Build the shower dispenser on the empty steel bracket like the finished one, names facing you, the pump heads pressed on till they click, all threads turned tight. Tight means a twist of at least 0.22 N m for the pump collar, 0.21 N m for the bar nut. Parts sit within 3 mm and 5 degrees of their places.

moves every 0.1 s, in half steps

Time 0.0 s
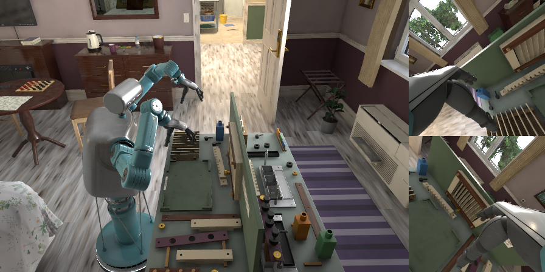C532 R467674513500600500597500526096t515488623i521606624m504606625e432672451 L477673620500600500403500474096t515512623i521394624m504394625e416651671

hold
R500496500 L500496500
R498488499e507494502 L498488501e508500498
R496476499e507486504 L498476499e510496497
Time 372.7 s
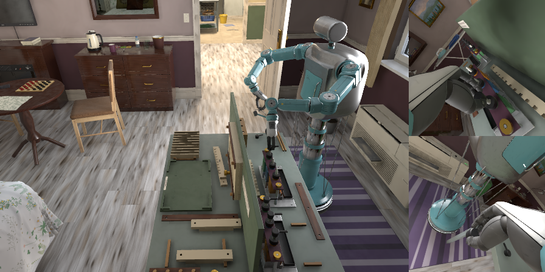C532 R599739725496600503584505446022t515527624i521563625m504564626e615663787 L582715561504600500503500600018t516469624i522437625m503435625e653660577

L502518498
hold
L502510500
L502508500
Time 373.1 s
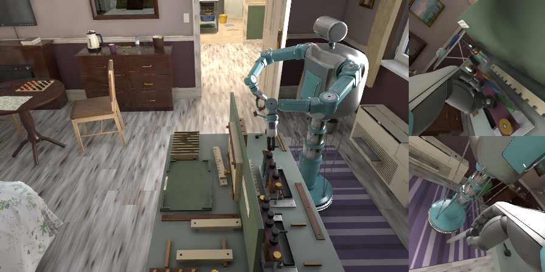C532 R599739725496600503584505446022t515527624i521563625m504564626e615663787 L582715561504600500503500600017t516469624i522438625m503435625e653660577

hold
hold
L502504500t501478492i498513495m501509496
L502500498t500492498i499504499m501503499
Lt500501500i500499500m500499500
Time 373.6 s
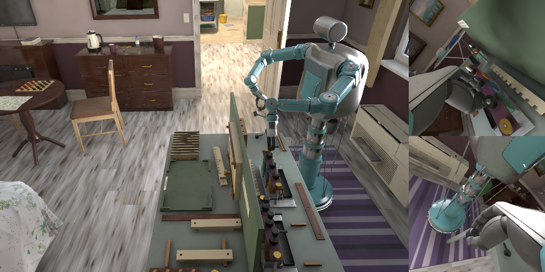C532 R599739725496600503584505446022t515527624i521563625m504564626e615663787 L582715561504600501503499600019t516470624i521437625m503435625e653660577

L500498500t500501500m500499500
L500490500t500501500i501499500m500498500e500488496
L500482500t500501500i500498500m500498500
L500480500t500505500i500496500m500496500
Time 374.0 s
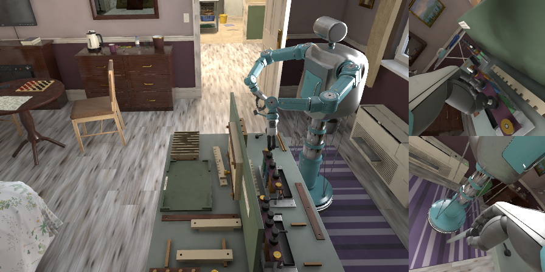C532 R599739725496600503584505446022t515527624i521563625m504564626e615663787 L582713561504600501503499600023t516472624i522435625m503432625e653658576

L502484500
L500490500i499497500m501499500
Lt499501500
Li499499500
hold
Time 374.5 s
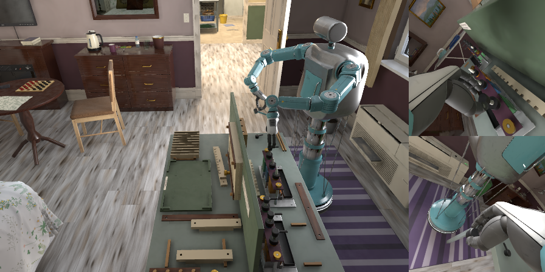C532 R599739725496600503584505446022t515527624i521563625m504564626e615663787 L582711561504600501503499600031t515476624i521431625m504430625e653658576

Lt500496500i500502500m500502500
L500500500500500502500t500491500i500507500m500508500
L502502500500500504500t500488500i500511500m500512500
Lt500492500i500508500m500508500
L502500500500500504500t501489497i500506498m500503499
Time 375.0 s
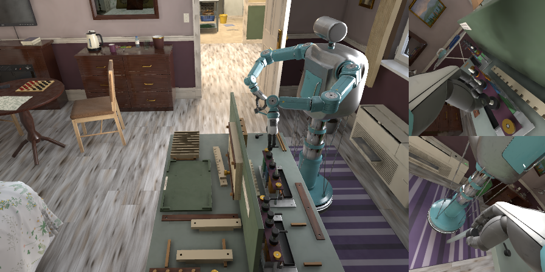C532 R599739725496600503584505446022t515527624i521563625m504564626e615663787 L582711561502600500503500600011t515466625i521440625m504440625e654658575

Lt500499500i500501500m500502500
L502502500498500504500t500494498i500504499m500502499
L500508500t502482493i499512496m500507498
L500514500t500501501i500499501m500501501
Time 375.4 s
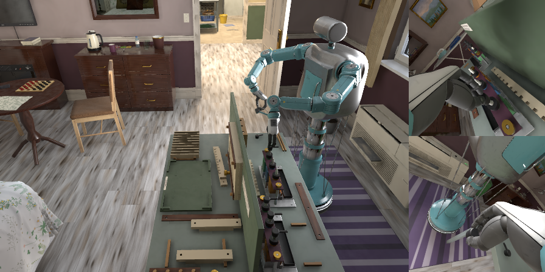C532 R599739725496600503584505446022t515527624i521563625m504564626e615663787 L582712561500600499503501600000t516458622i521445624m504443624e655658574

L500516502t500499500i500499500m500501500
L502520504i500500501
L502526502502500498500t501492497i500506498m500502499
L502530502t501490496i500508497m500503499
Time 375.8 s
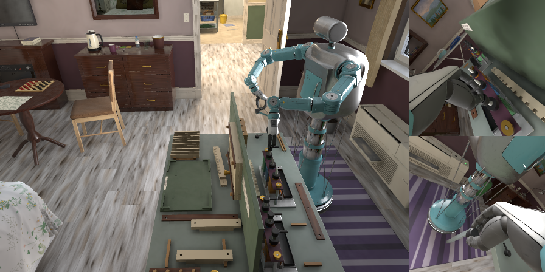C532 R599739725496600503584505446022t515527624i521563625m504564626e615663787 L582712561499600499502501600000t516457622i521445624m504445623e655659574

L502532504m500502500
L501532506t501494498i499505499
Li499504499m500499501
Lt501496498
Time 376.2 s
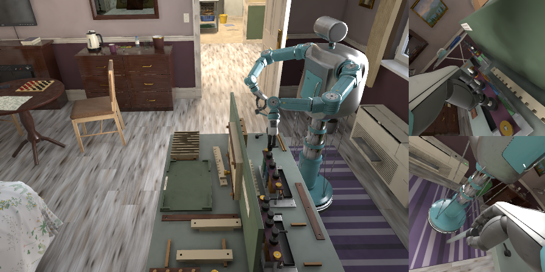C532 R599739725496600503584505446022t515527624i521563625m504564626e615663787 L582714562499600499502501600000t515455622i521446624m504448623e655660575

L502520502t501496499i500504499m500499501
L504512500t501498500i500502500
L504508500t501498500
L502504498t501499500
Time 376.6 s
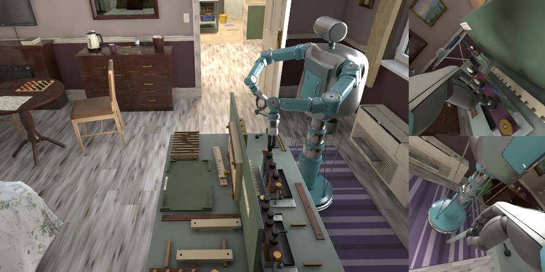C532 R599739725496600503584505446022t515527624i521563625m504564626e615663787 L582714562499600499503501600000t515455622i521446624m504447623e655659575

L502504498t501501501i500501500m500498502
Lt500503501i500499500
L502504500t500503501m500498501
Lt500504501
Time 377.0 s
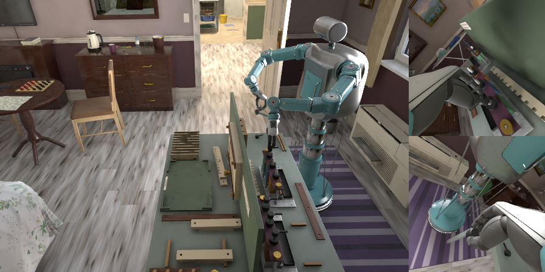C532 R599739725496600503584505446022t515527624i521563625m504564626e615663787 L582713562500600500503500600000t515457623i521445625m504447624e655659575

L502502502t500504501m500497501
L501494512500508500500t500509502i500495501m500493502
L501484524500518500500t500517502i500487502m500487502
L501484546500534500500t500520501i500482501m500483501
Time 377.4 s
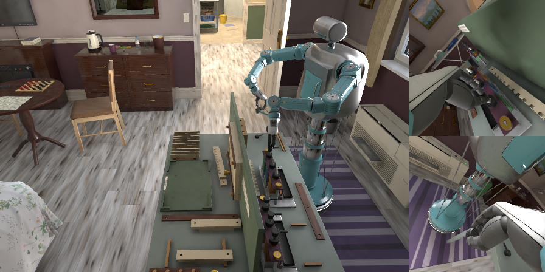C532 R599739725496600503584505446022t515527624i521563625m504564626e615663787 L582712564500600500509500600010t515465624i521440625m504440626e656659573

L503492567500548500500t500516500m500486500
L502500575500556500500i500492499e522496484
L502502577500558498500e520496486
L502502577500556498500e513496489
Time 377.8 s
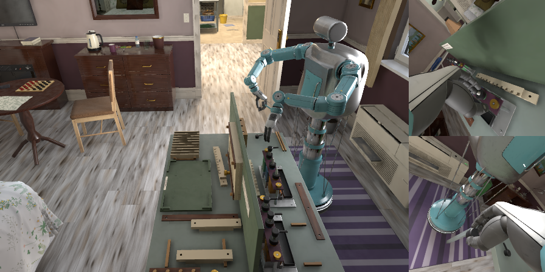C532 R599739725496600503584505446022t515527624i521563625m504564626e615663787 L583711579500600499546501589039t515480624i521426625m504426626e661658570

L502502577500556500500
L502502577502556500500
L502506577502556498500
L502512577500556498500
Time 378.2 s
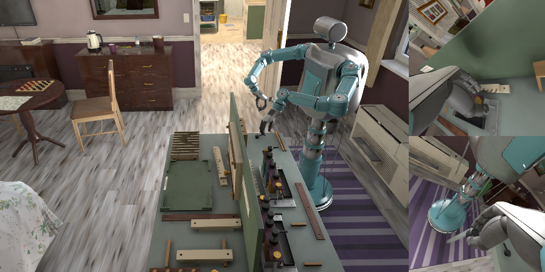C532 R599739725496600503584505446022t515527624i521563625m504564626e615663787 L583712596500600499578500563039t515480624i521426625m504426626e663659569

L502516579500556500500
L502520577502556500500e500504502
L502524577502556500500e495504506
L502528577502556500500e491508509
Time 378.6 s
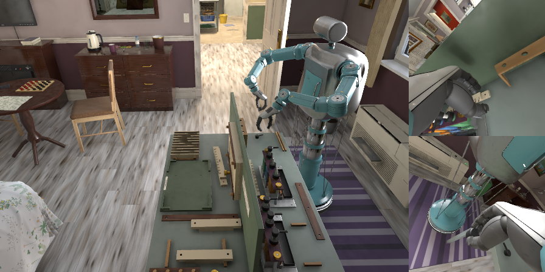C532 R599739725496600503584505446022t515527624i521563625m504564626e615663787 L583716612500600499597500526040t515480624i521426625m504426626e662660570

L502534577500556500500e487512513
L500538576500556500500
L502542577502556500500
L504548577502556500500
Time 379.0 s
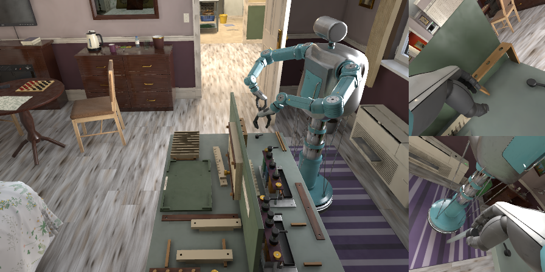C532 R599739725496600503584505446022t515527624i521563625m504564626e615663787 L584724629500600499599500484040t515480624i521426625m504426626e659663573

L502550577500556500500
L500552576500558500500
L500552576500558500500
L502554577500556500500
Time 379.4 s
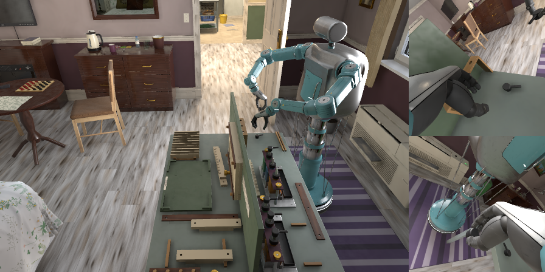C532 R599739725496600503584505446022t515527624i521563625m504564626e615663787 L584735645500600499583500445040t515480624i521426625m504426626e652667581

L502552575500554500500e456508554
L501548564500550500500
L500540552500540500500
L502532534502526500500
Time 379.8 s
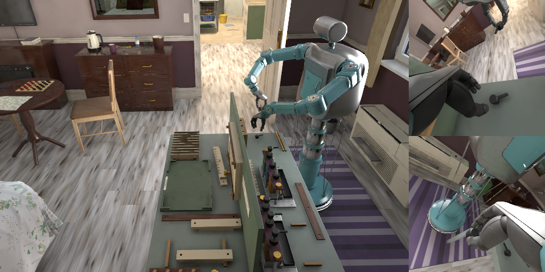C532 R599739725496600503584505446022t515527624i521563625m504564626e615663787 L584745659500600499559499419040t515480624i521426625m504426626e644669592

L502526516500514500500
L501518506
L500510502
L500504500
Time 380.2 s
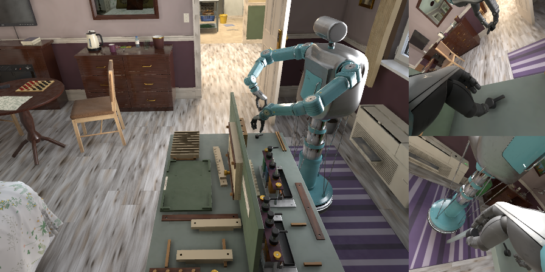C532 R599739725496600503584505446022t515527624i521563625m504564626e615663787 L585749662500600499554499416040t515480624i521426625m504426626e643672595

hold
hold
L502518498502494500500
L504536498502490500500
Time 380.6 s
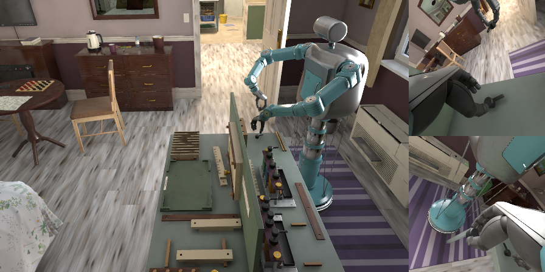C532 R599739725496600503584505446022t515527624i521563625m504564626e615663787 L585752661500600500556500417040t515480624i521426625m504426626e643673595

L504544498502492500500
L500540500500496502500
L500530500
L500518500
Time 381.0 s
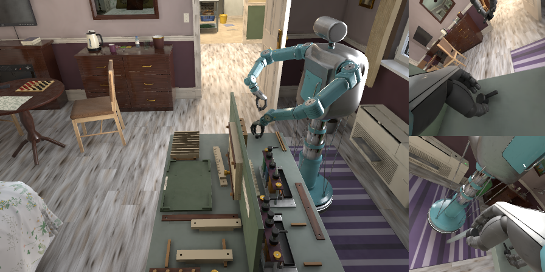C532 R599739725496600503584505446022t515527624i521563625m504564626e615663787 L585759661500600500558500419040t515480624i521426625m504426626e645678598

L500510500
L500506500
hold
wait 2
Lt500494500i500504500m500506500
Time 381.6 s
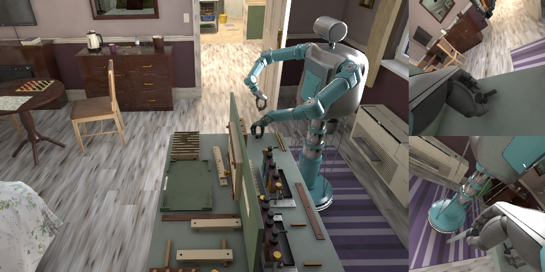C532 R599739725496600503584505446022t515527624i521563625m504564626e615663787 L585760661499600500558500419040t515480624i521426625m504426626e645678598

hold
Li500504500m500506500
Lt500495500i500504500m500506499
Lt500496500i500504500m500506499
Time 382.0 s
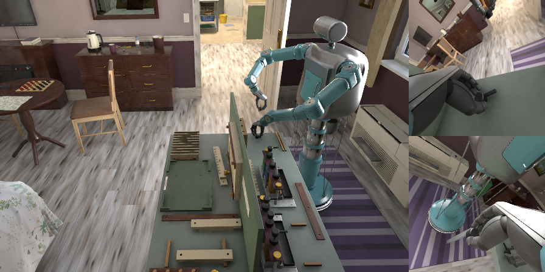C532 R599739725496600503584505446022t515527624i521563625m504564626e615663787 L585760661499600500558500419028t515474624i521431625m504433626e645678598

Lt500496500i500504500m500505500
Lt500501500i500504500m500499500
Li500504500m500499500
L500502500i500504500
